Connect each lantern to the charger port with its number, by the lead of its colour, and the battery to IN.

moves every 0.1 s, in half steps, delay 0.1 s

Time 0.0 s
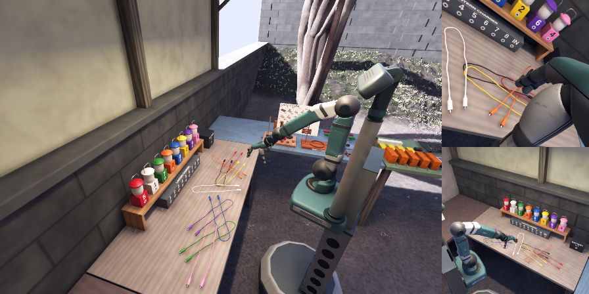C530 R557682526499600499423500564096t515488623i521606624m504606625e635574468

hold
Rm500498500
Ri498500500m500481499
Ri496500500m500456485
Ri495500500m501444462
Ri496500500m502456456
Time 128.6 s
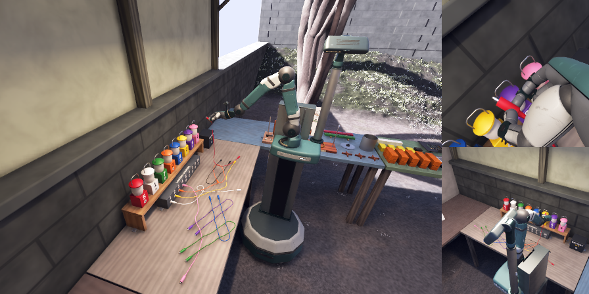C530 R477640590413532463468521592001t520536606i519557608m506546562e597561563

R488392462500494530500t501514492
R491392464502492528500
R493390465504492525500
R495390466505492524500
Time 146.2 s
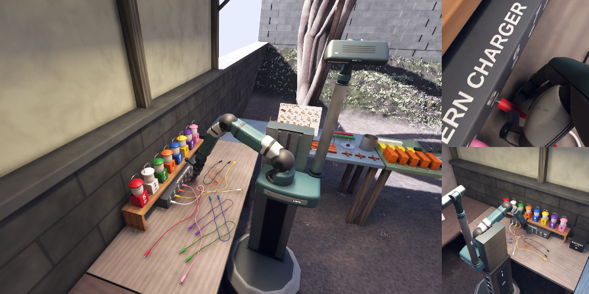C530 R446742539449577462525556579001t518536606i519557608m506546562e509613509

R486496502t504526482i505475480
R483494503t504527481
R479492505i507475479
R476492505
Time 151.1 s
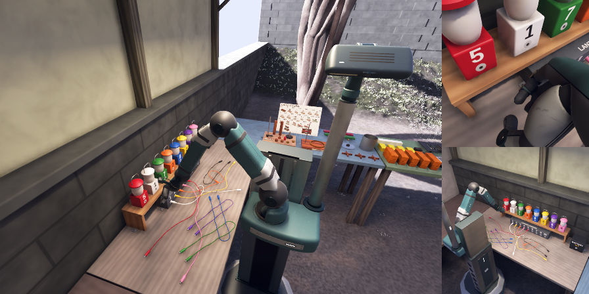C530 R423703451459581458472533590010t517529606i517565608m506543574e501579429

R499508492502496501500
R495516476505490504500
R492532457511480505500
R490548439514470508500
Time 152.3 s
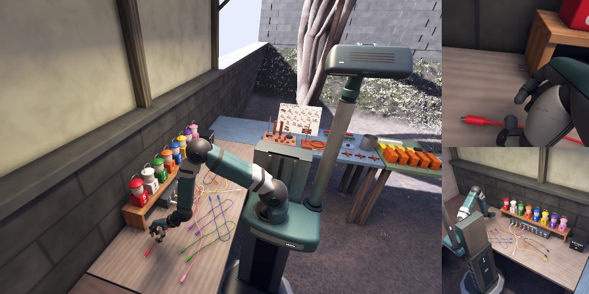C530 R418735417468587462424500565010t517529606i517565608m506543574e477605418

R500516497
R501506498500500500500
hold
hold
hold
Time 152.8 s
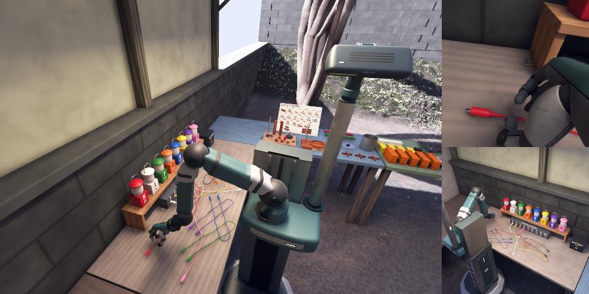C530 R418737416467587462424500565010t517529606i517565608m506543574e476607418

hold
R500498500
R497498500
hold
R500500500
hold
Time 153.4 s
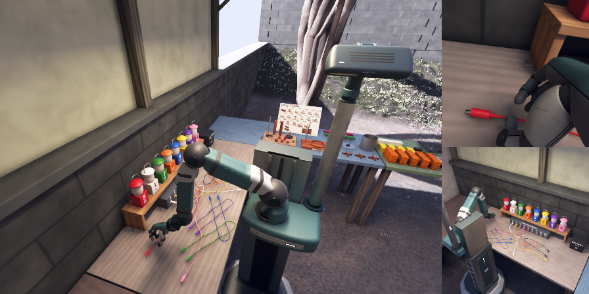C530 R418737416468587462424500565010t517529606i517565608m506543574e476607418

hold
R493504493500498500500
R485512484500496500500
R474524474500494500500
R470532470500494500500
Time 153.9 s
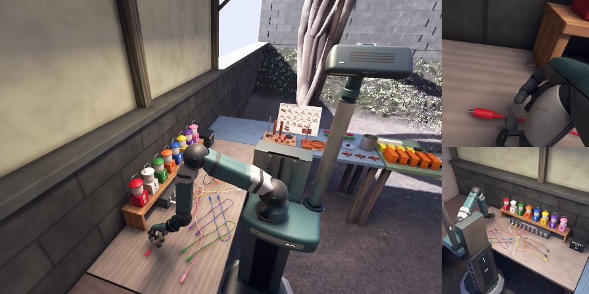C530 R416739414468587462423500564010t517529606i517565608m506543574e474610416

R472534474500494500500
R480534480
R489528487500498500500
R496520495
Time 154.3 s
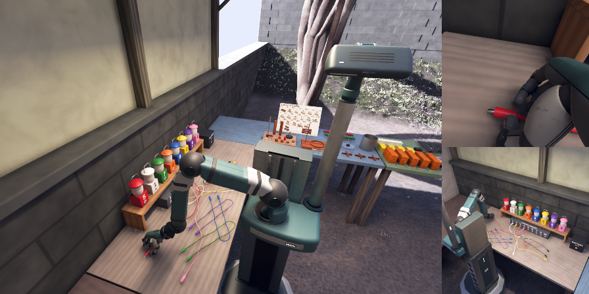C530 R411746409470587460421500561010t517529606i517565608m506543574e471617413

R498512499
R500506500
hold
hold
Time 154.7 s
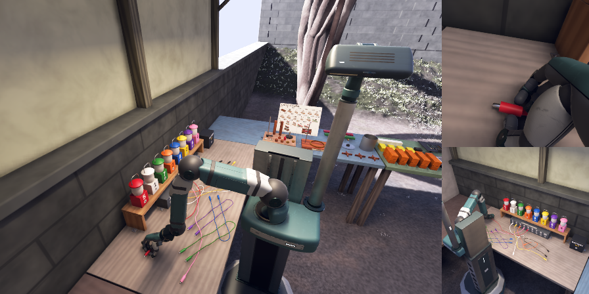C530 R410748409470587460420500561010t517529606i518565608m506543574e471618413

hold
R500504500500500500500t500504500i500495500
hold
Ri501495500
Rt500503500i501495500
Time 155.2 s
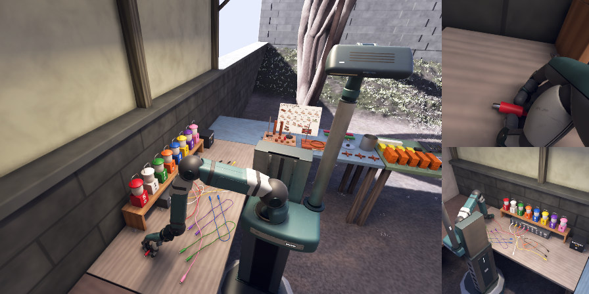C530 R410748409470587460420500561005t518532606i518561608m506543574e471618413

Ri501495500
Rt500498500i500498500
Rt500501498i500497498m500500499
Rt500506497i501494496m500500497
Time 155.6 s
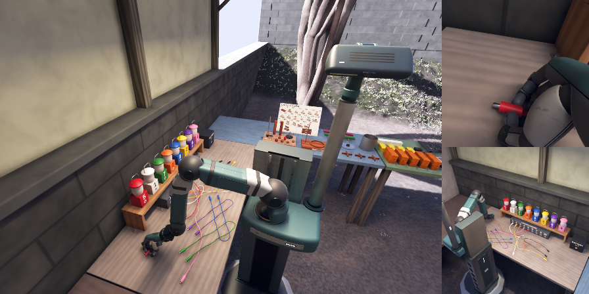C530 R410748409470587460420500561003t518532606i519558608m506543574e471618413

Rt501510496i502491495
Rm500500497
R503500500t500510496i501491496m500500497
R500496500t500511496i501491496m500500497
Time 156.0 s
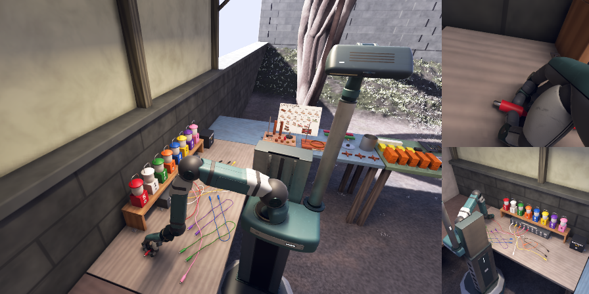C530 R410748409470587460420500561001t519534605i520556606m506543571e471618413

R500488500t500509496i501492497m500500497
R500478500t500505497i501495498m500500497
R500460503498502499500t500504498i500496499m500500497
R500440510496506499500i500496498m500500497
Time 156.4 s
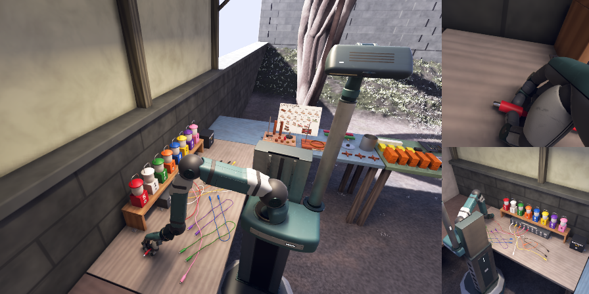C530 R410745409470587460421500561001t518534606i519557607m507544567e472614413

R504420525487518493500m500500497
R507402545478532489500m500501498
R509396563471544486500i501495497m500501498
R510398574465552484500t501506497i501494497
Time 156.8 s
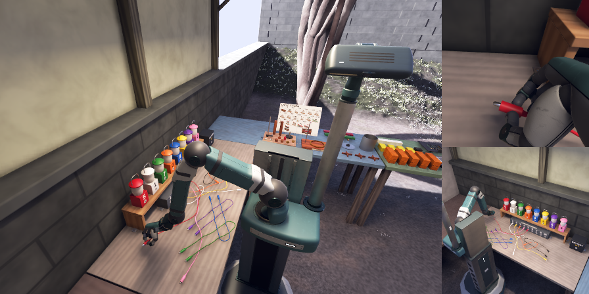C530 R411727415467583455432512572001t518534606i518557608m507544564e482596417

R511410580463558483500t501507496i501493496m500501499
R515426582463562483500t501509496i502492496
R515446585464564481500t501510495i502491495
R514468587466564483500t501511495i502490495
